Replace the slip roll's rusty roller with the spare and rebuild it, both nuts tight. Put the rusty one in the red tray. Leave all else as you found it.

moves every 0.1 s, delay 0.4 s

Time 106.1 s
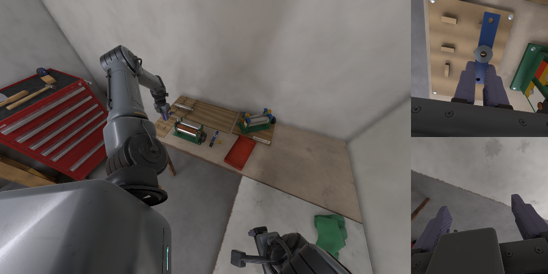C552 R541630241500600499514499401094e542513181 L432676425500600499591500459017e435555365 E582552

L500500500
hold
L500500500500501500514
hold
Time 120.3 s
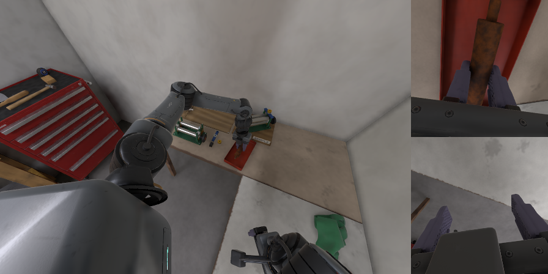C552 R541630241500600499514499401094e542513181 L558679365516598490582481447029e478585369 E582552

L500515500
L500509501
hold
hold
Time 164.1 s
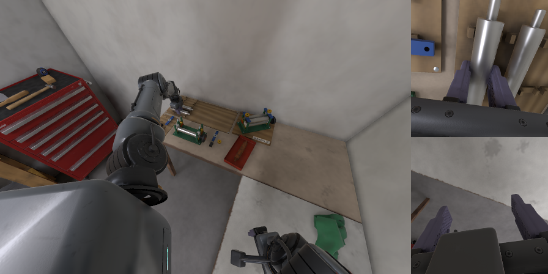C552 R538630243500600499513499401094e539513183 L451682456508598519541479589029e449575372 E582552

L517459471496500501500
L521470462496500502500
L524483455495500502500
L525492453494500502500
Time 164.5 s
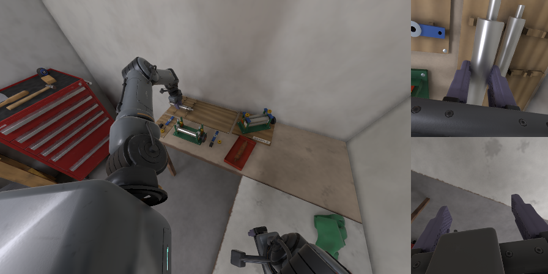C553 R541630241500600499514499401094e542513181 L454666451508598518541481589029e443561368 E582552

L526496452494500502500
L526497452494500502500
L524500454494500502500
L521505460495500502500
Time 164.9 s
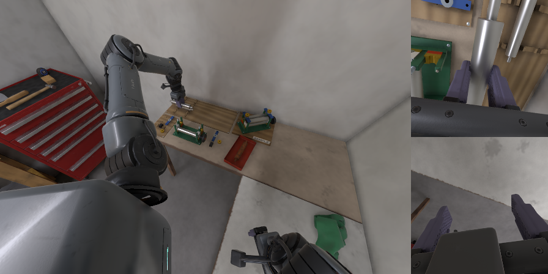C553 R541630241500600499514499401094e542513181 L462653435505599512542487590029e437545363 E582552

L515514473
L508521486498500500500
L503525495
L501524500
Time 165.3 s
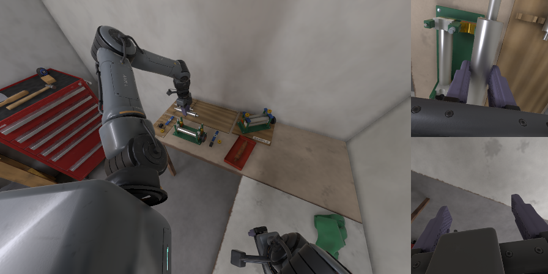C552 R538630243500600499514499401094e540513183 L470652416501600503542497591029e432540362 E582552

L500521501
L500516501
L500507501
L500500501
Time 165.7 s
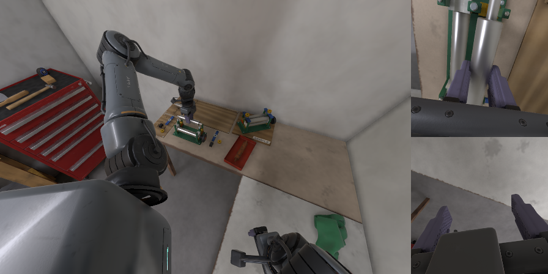C552 R538630243500600499514499401094e540513183 L474661408500600500542500591029e434544365 E582552

hold
hold
hold
hold
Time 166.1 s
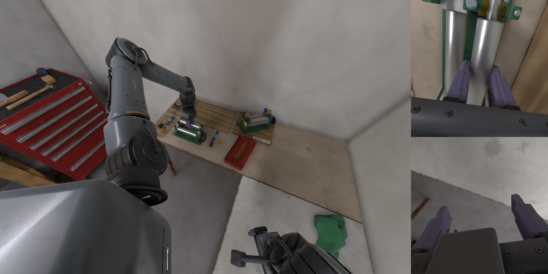C553 R541630241500600499514499401094e542513181 L477670406500600500542500591029e439549365 E582552

hold
L500496501
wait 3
L500499501
L501501502
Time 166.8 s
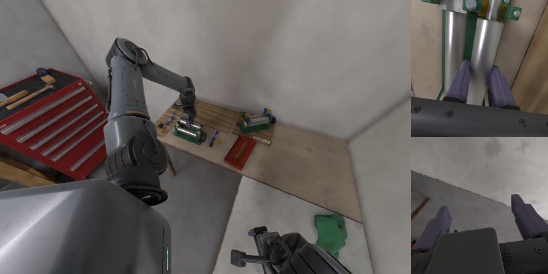C553 R541630241500600499514499401094e542513181 L477670406500600500542500591029e439549365 E582552

L501502502
L500502501
L500502500
L500502501
L501502501
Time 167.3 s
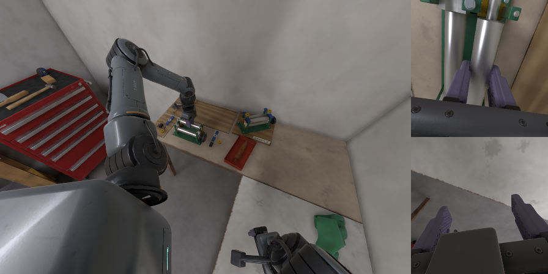C553 R541630241500600499514499401094e542513181 L477670406500600500542500591029e440549365 E582552

L500502501
L500502501
L500502501
L500501501
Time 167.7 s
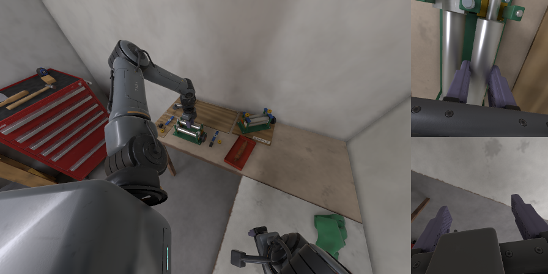C552 R538630243500600499514499401094e540513183 L474672408500600500542500591029e437550367 E582552

hold
hold
L500497501500500500500
hold
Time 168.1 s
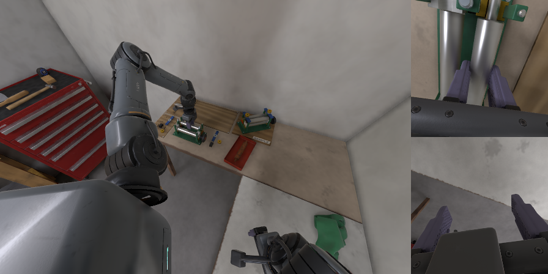C553 R541630241500600499514499401094e542513181 L478674406500600500542500591029e441552366 E582552

hold
hold
L500500501500500500510
L500500501500500500508
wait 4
L500497499
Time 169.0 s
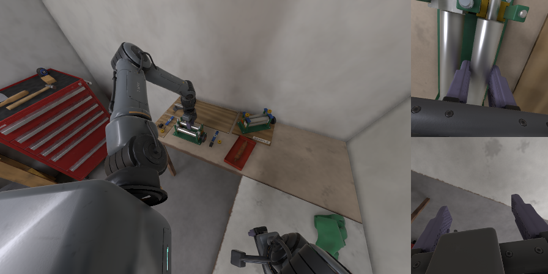C552 R541630241500600499514499401094e542513181 L477675407500600500542500591029e441552366 E582552

L500489499
L499479502501500499500
L498467507
L494463516503500499500
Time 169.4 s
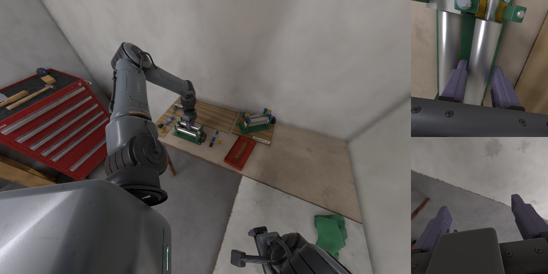C552 R541630241500600499514499401094e542513181 L477674407500600500542500591037e441552366 E582552

L488470531507500497500
L482481543509499496500
L480488549510499495500
L481493550511500495500
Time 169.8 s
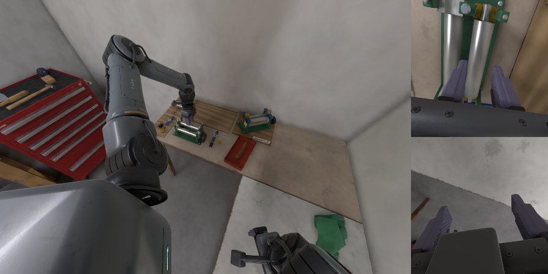C552 R541630241500600499514499401094e542513181 L477663409501600502542498591037e439547364 E582552

L480496550511500495500
L480501550511500495500
L481508549512500495500
L482517545512500495500
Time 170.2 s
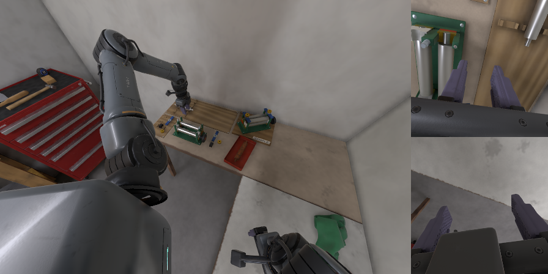C552 R541630241500600499514499401094e542513181 L469655428507599515541483590037e435543362 E582552

L485526537510499496500
L489530528508499497500
L494525518506500497500
L497517510
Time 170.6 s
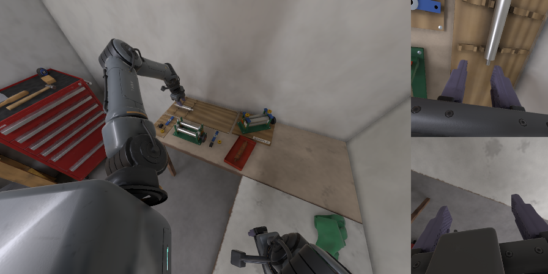C552 R541630241500600499514499401094e542513181 L461657450514594531539465585037e435549364 E582552

hold
hold
hold
L500500500501500500500
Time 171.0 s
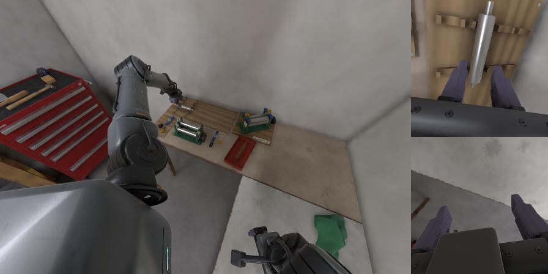C552 R541630241500600499514499401094e542513181 L456668460518589541536455582037e439562367 E582552

hold
hold
hold
hold
